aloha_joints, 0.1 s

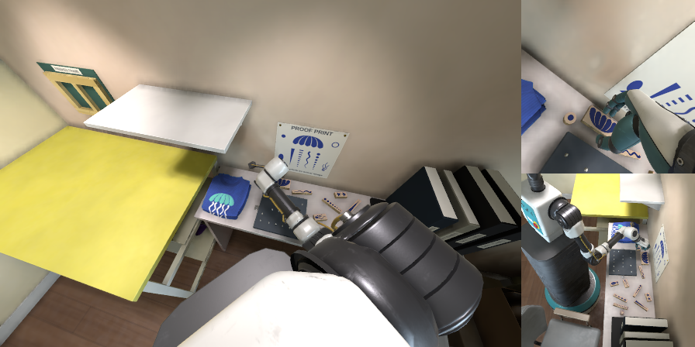R joints 4 15 90 -13 -69 50, 448 -400 108, 0 -1 -100, 69 -72 0, 44, tips 15 17 124, 24 74 125, 6 77 125, -10 40 67, -21 39 60. Torso joints 410. Base. Head -34 52. Camera 57 -47 806, 51 -35 -79, -57 -82 0
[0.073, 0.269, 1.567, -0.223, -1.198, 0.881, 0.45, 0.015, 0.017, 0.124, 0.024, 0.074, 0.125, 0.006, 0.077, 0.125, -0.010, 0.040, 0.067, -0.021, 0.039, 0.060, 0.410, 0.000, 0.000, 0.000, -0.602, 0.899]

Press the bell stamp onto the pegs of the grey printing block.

[0.077, 0.281, 1.535, -0.214, -1.171, 0.890, 0.28, 0.015, 0.026, 0.124, 0.024, 0.066, 0.125, 0.006, 0.066, 0.125, -0.010, 0.041, 0.066, -0.021, 0.039, 0.060, 0.410, 0.000, 0.000, 0.000, -0.599, 0.899]
